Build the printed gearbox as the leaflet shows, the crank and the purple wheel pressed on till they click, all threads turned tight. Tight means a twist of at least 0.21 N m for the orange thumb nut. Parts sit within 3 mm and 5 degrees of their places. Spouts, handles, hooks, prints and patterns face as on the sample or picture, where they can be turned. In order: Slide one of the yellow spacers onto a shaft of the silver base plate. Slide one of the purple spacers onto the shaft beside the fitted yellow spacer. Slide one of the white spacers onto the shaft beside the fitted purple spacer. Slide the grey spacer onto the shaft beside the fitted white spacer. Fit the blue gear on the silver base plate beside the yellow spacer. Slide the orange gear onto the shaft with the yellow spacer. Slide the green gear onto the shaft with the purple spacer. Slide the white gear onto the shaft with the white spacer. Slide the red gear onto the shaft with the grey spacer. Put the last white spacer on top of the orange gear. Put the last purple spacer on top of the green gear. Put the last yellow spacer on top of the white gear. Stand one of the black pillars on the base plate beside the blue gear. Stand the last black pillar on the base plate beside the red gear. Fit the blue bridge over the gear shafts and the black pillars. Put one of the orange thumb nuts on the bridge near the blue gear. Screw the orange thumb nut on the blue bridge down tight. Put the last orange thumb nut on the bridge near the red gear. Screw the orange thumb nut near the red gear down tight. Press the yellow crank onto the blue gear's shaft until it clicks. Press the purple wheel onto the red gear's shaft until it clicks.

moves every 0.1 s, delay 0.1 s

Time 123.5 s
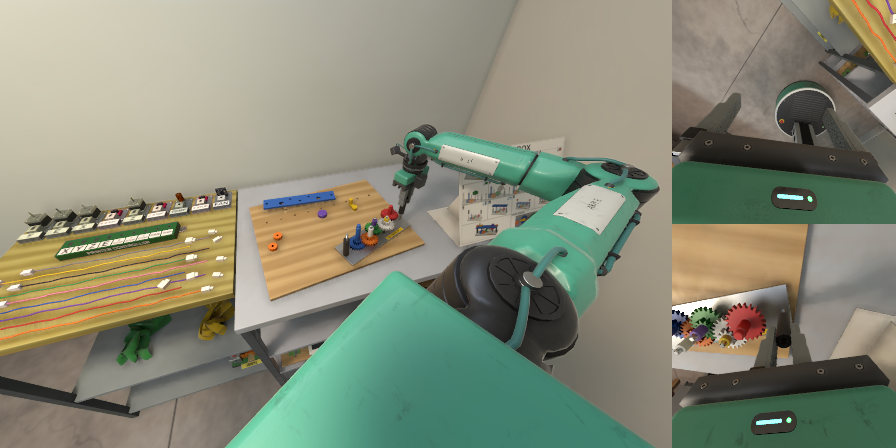C544 R558623400501600499578500563018e622562334 L361582260501600500569500572110e357539167 E454544

R500512499
R500507498
hold
R500499499
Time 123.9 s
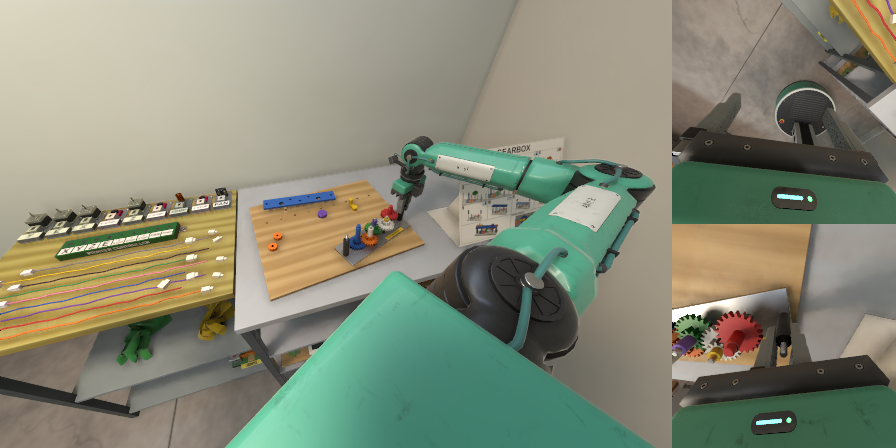C544 R558630400501600500578500563018e622563334 L361582260501600500569500572110e357539167 E454544

hold
hold
R500499499500500500510
hold
hold
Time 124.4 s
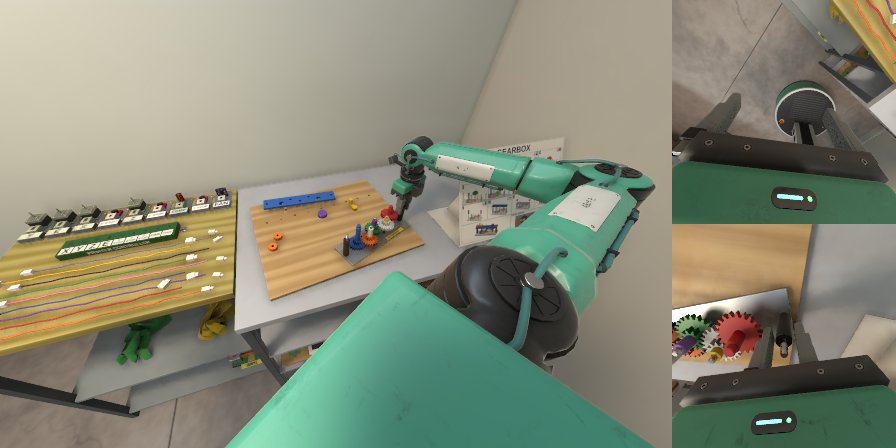C544 R558630400501600499578500563028e622563334 L361582260501600500569500572110e357539167 E454544

hold
R500492499
R500481499
R497469499500499500538
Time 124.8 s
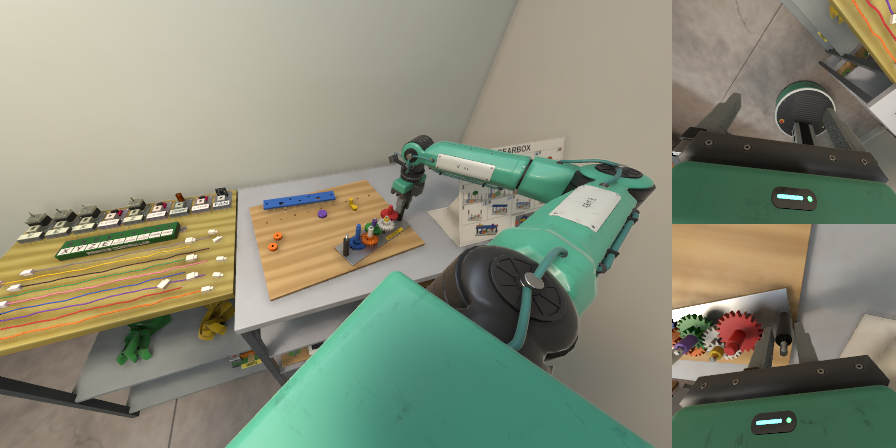C544 R558628400501600500578500563028e622563334 L361582260501600500569500572110e357539167 E454544

R492460501500497500500
R479466505500493500500
R462485510500487500500
R450501514500483500500
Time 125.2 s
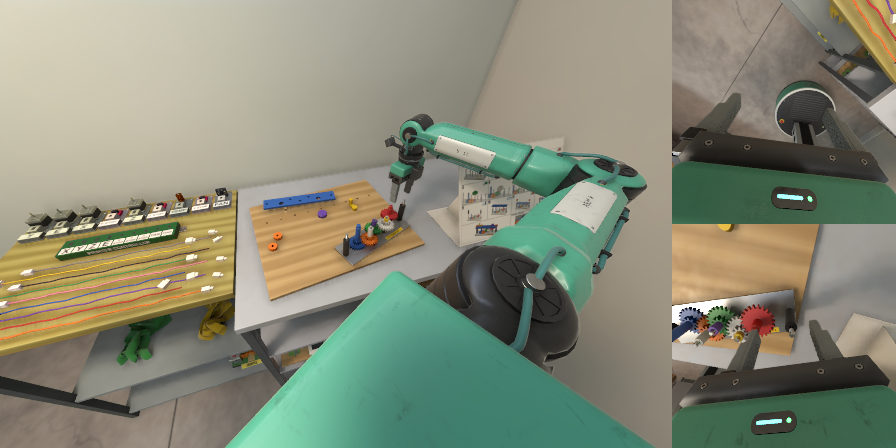C544 R551614403500600500573500568066e620562337 L361582260501600500569500572110e356539168 E454544

R446507515500481500500
R446506515500481500500
R446506514500481500500
R446505514500481500500
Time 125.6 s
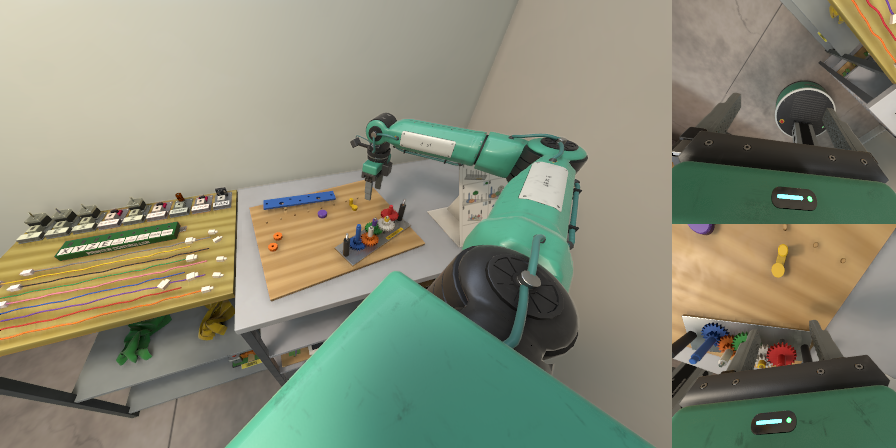C544 R529617409501600499551500586066e606559352 L361582260501600500569500572110e357539167 E454544

R447505514501481500500e454494530
R447506515501481501500e453493527
R446505515501482501500
R447505515500482501500
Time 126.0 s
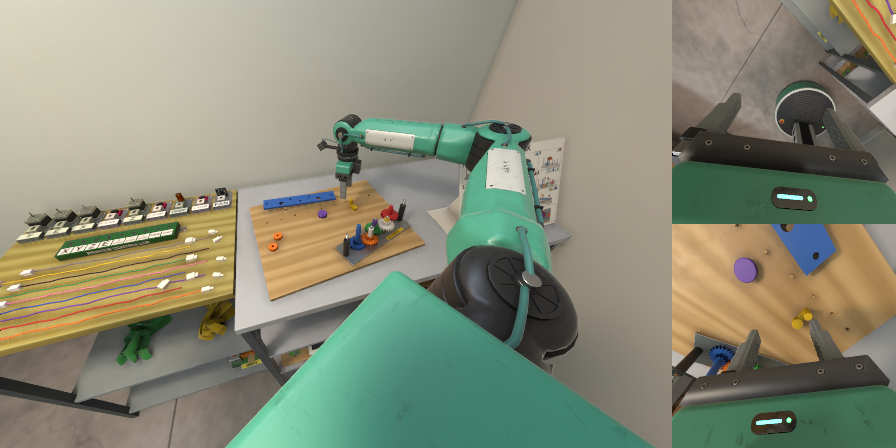C544 R506620416501600499526500597066e587556365 L361582260501600500569500572110e357539167 E454544

R447506514500481500500
R447506515500481500500
R446506514501481501500
R448506514501482501500
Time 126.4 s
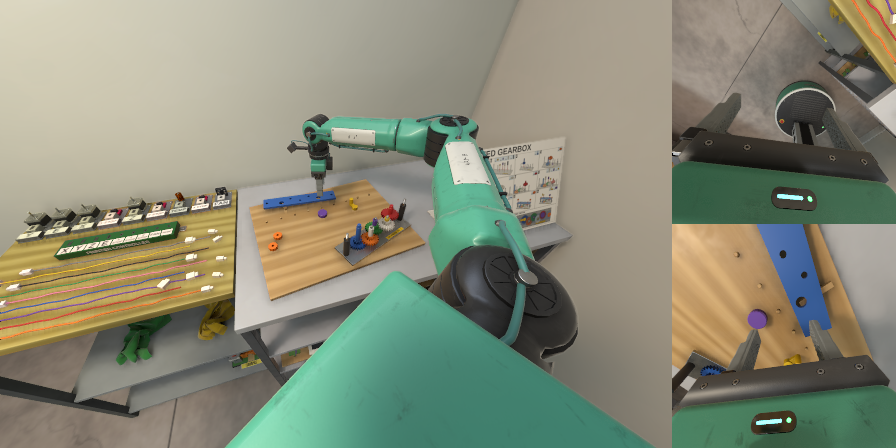C544 R483623423501600499498501600066e565556374 L361582260501600500569500572110e357539167 E454544

R452506513501483501500
R463507510501487501500
R480510506500493500500
R494509502
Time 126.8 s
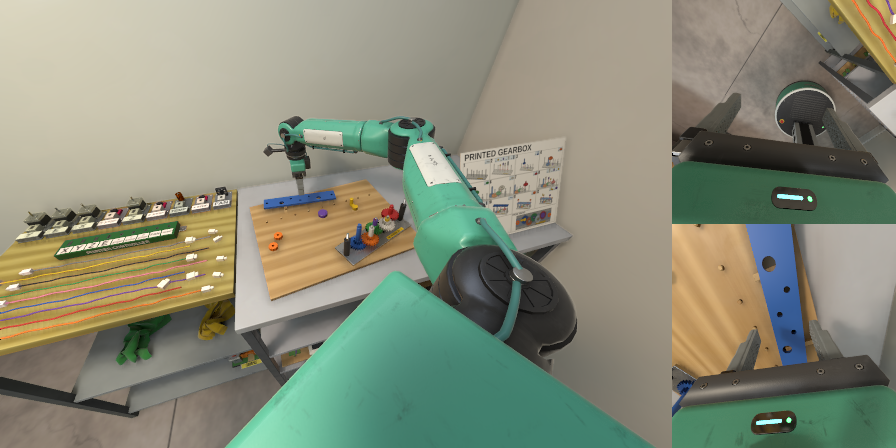C544 R465626428501600499476501597066e544558377 L361582260501600500569500572110e358539167 E454544

R500504500
R501500499501500501500
hold
hold
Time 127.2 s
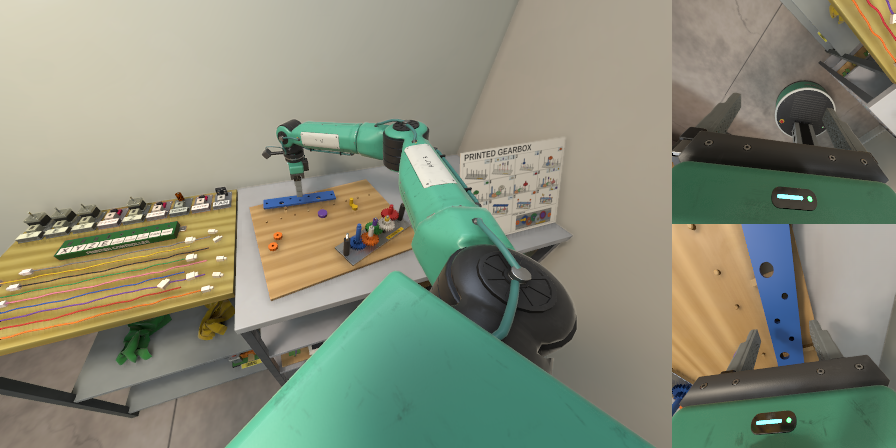C544 R464628428501600499475501597066e541559377 L361582260501600500569500572110e357539167 E454544

R501507499
R502514498500501500500e496505500
R502519498e494504500
R501518498500501500500e493506500
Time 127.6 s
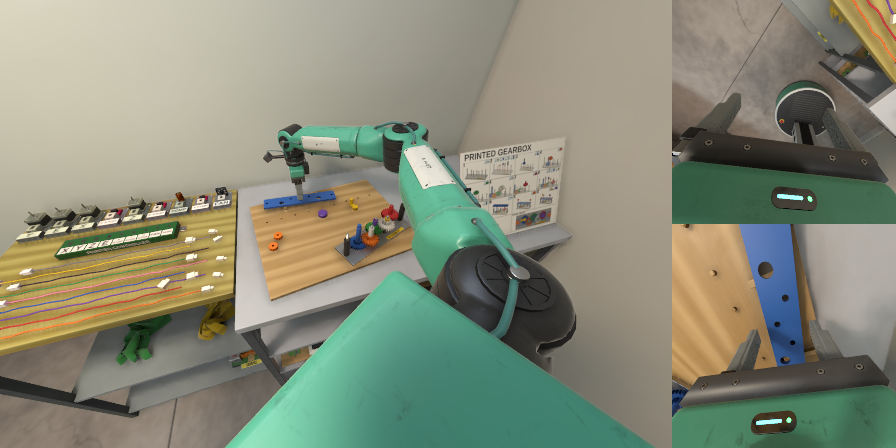C544 R464633428501600499476501597066e541561377 L361582260501600500569500572110e357539167 E454544

R501516498
R501512498
R500506499
hold
